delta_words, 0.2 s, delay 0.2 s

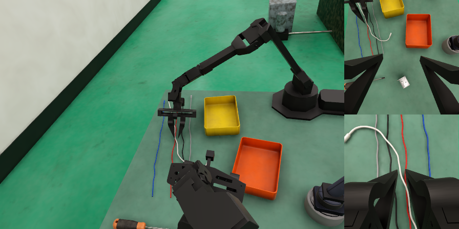R -108 675 635, -18 85 -50, -98 -15 10, 14. L 7 484 303, 18 81 56, 92 7 -39, 66. Camera 728, -12 66 74, 98 18 0

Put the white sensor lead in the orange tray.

R left 3 down 17 near 1 tipaway 0 open 1 L right 0 tipaway 0
